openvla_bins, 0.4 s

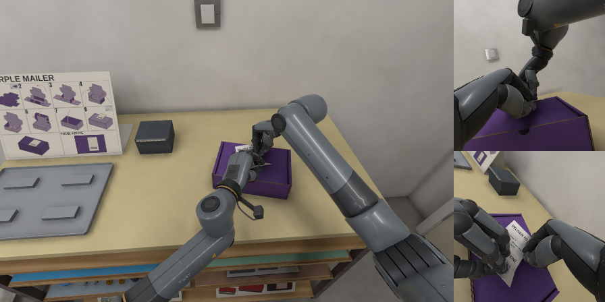R 105 0 712, -8 77 63, -53 -57 63, 0, tips 17 40 123, 24 51 124, 6 50 124, -13 51 121. L 93 39 650, 57 2 82, 4 100 -5, 0, tips 17 -38 123, 24 -51 125, 6 -52 123, -13 -53 121. Base. Camera 1443, 0 -71 -70

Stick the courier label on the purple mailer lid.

128 132 131 128 128 128 0 132 150 117 127 115 122 128 121 125 128 128 128 128 128 128 128 128 128 0 128 128 128 128 128 128 128 128 128 128 128 128 128 128 128
